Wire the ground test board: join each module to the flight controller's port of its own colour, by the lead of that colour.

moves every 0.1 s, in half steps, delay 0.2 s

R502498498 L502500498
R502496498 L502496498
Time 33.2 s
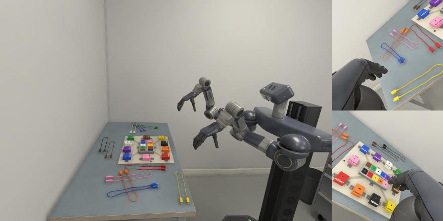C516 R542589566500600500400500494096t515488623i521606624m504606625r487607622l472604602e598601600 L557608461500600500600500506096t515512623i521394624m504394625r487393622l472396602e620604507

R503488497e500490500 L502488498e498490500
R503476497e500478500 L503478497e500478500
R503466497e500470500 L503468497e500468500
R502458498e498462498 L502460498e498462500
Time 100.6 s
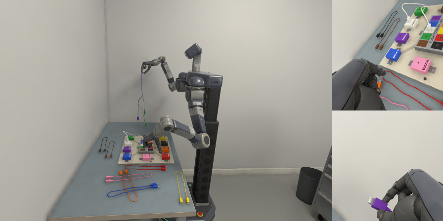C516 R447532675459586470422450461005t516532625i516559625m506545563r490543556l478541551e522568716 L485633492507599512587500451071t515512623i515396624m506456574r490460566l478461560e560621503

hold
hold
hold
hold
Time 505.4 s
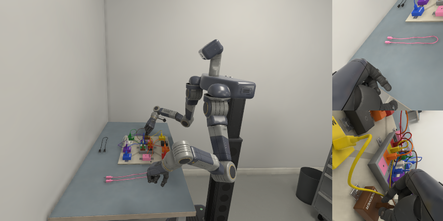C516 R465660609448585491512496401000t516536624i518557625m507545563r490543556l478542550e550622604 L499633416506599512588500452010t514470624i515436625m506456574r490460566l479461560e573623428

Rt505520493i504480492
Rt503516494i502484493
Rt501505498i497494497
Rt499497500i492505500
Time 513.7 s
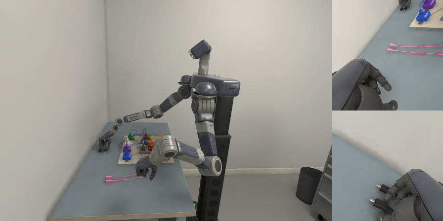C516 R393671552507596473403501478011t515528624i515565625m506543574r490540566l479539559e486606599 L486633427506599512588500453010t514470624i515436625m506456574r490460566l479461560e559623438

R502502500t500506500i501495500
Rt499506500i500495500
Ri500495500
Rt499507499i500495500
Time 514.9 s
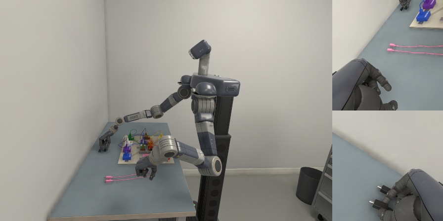C516 R393669552506596475403500476001t515534624i516557625m507543571r490540563l479539556e486606600 L485633427506599512588500453010t514470624i515436625m506456574r490460566l479461560e559623438

R545468463530454515500t501507498m500500497l500500498
R546478461529450517500t501510497i501490496m500500497r500501497l500500498e499492512
R547486461528450521500t501509497i501492497m500500497l500501498e501494513
R549490462527450525500t501511497i501491497e505500513
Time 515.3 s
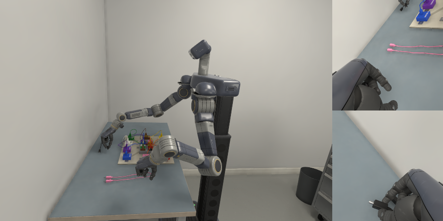C516 R401660545502600497416500446001t515534625i517557626m507544567r490540559l479540553e487605604 L486633427506599512588500453010t514470624i515436625m506456574r490460566l479461560e559623438

R551496462523450526500t501508498i501492498m500501498r499501499l500501499
R551498464521450527500m500501500r499502500
R549502466518450529500
R548506470514452528500l500500501
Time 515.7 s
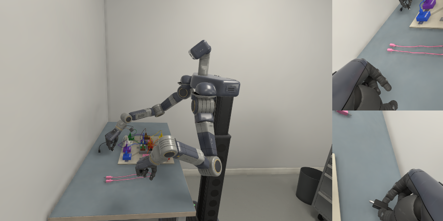C516 R410659538483598513439500421001t515534625i516558626m507544564r490541557l479541552e489605607 L486633427506599512588500453010t514470624i515436625m506456574r490460566l479461560e559623438

R540508476509462525500
R528508484506472518500
R516506491502484509500
hold
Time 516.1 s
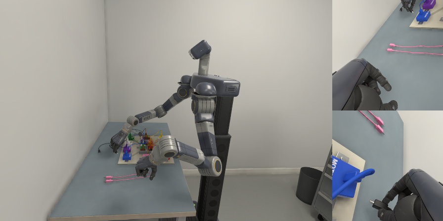C516 R418660531458590513469500405002t515534625i516557626m507545565r490543558l478541552e494608610 L486633427506599512588500453010t514470624i515436625m506456574r490460566l479461560e559623438

hold
hold
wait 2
R501498504
hold
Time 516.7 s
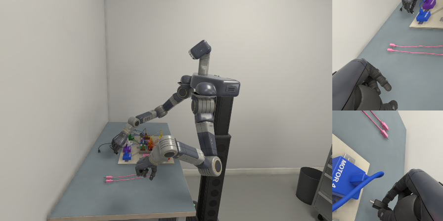C516 R420660530454588511476500403002t515534625i516557626m507545565r490543558l478541553e494608611 L486633427506599512588500453010t514470624i515436625m506456574r490460566l479461560e559623438

hold
hold
R502510500
R504522499500500498500e497498495
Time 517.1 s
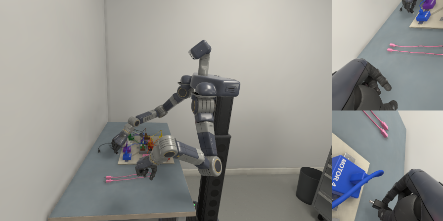C516 R420660530454588511476500403002t515534625i516557626m507545565r490543558l478541553e494608611 L486633427506599512588500453010t514470624i515436625m506456574r490460566l479461560e559623438

R504526499
R504524499498500498500
R511512498499500496500
R516496500499500496500
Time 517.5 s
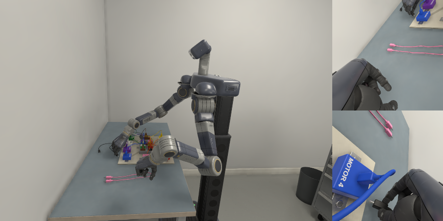C516 R420665530455589511476500403002t515534625i516557626m507545565r490543558l478541553e494608611 L486633427506599512588500453010t514470624i515436625m506456574r490460566l479461560e559623438

R518490500499500496500
R519492498497500493500
R519494496497500493500
R519496496499500494500
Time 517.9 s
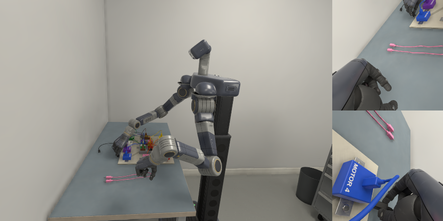C516 R423665529458590510476500403002t515534625i516557626m507545565r490543558l478541553e495608611 L486633427506599512588500453010t514470624i515436625m506456574r490460566l479461560e559623438

hold
hold
hold
hold
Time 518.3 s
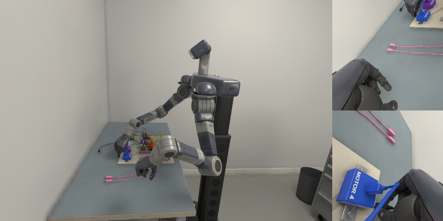C516 R426665528462592510476500403002t515534625i516557626m507545565r490543558l478541553e496609611 L486633427506599512588500453010t514470624i515436625m506456574r490460566l479461560e559623438

hold
R500480502t501509498i502490496
R500456502500502500500i502489496m500500499r500500499l501500499
R503428505500506500500
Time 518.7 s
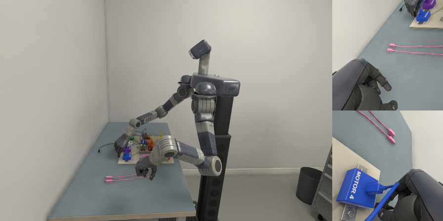C516 R426664528462592510476501403002t515534625i516557626m507545565r490543558l478541553e496609611 L486633427506599512588500453010t514470624i515436625m506456574r490460566l479461560e559623438

R510408510500512502500t501511497i501491497e492482517
R522398519499524504500m500500499r500500499e500488516
R531396527501536504500t502513496i502489496l500501499e506498510
R540406533501548504500t502514496i502487495e506506499
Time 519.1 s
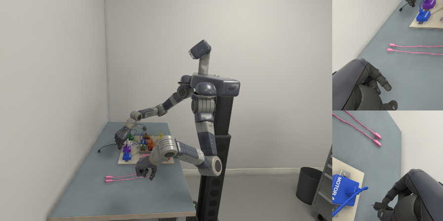C516 R427647530462592512469500405002t515533625i516557625m507545564r490543557l479541552e494606614 L486633427506599512588500453010t514470624i515436625m506456574r490460566l479461560e559623438

R547420539503556507500t502516495i503485494r500501499
R549436546504560509500t502517494i503483493
R549452546505562507500t502519493i503482492
R550466544505562505500t502520493i503481492
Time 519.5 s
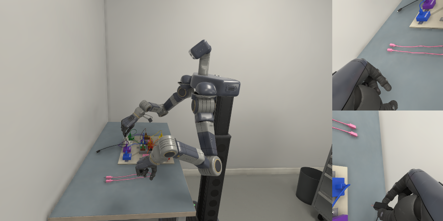C516 R436628538465590527437498423002t516534625i516556625m507545563r490543556l478542551e496607615 L486633427506599512588500453010t514470624i515436625m506456574r490460566l479461560e559623438

R548476543507558506500
R539486535507548504500e480502469
R529492527505536503500e483498476
R522494519505530503500e499516467
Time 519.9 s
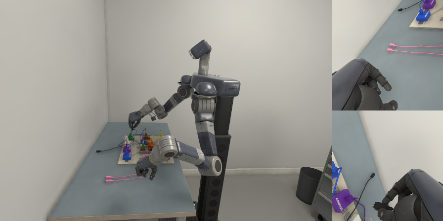C516 R447621548476587543410496457001t516534625i516556625m507545563r490543556l478542551e495610608 L486633427506599512588500453010t514470624i515436625m506456574r490460566l479461560e559623438

R521496515503528503500t502518494i503483493m500500499e549568427
R522502519504528501500e594594400
R523510524506524499500e585568421
R515508516504514499500t502519493i502481492e543528464
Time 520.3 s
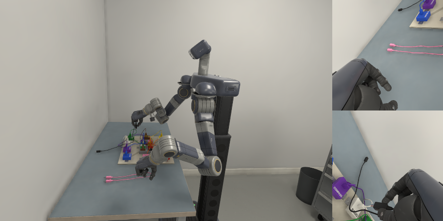C516 R452619553485586549402495480001t516534625i517556625m507545563r490543556l478542551e498616598 L485633427506599512588500453010t514470624i515436625m506456574r490460566l479461560e559623438

R505502507t502516495i501484494
R499500504502500500500t502510497i498489496
Rt505509498i495491496
hold
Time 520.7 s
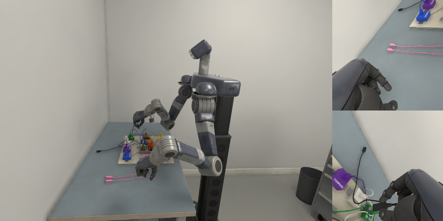C516 R454620556490585552401496489001t514535624i521556626m507545562r490543556l478542551e509625588 L486633426506599512588500453010t514470624i515436625m506456574r490460566l479461560e559623438

hold
Ri501491497
R504500501
hold
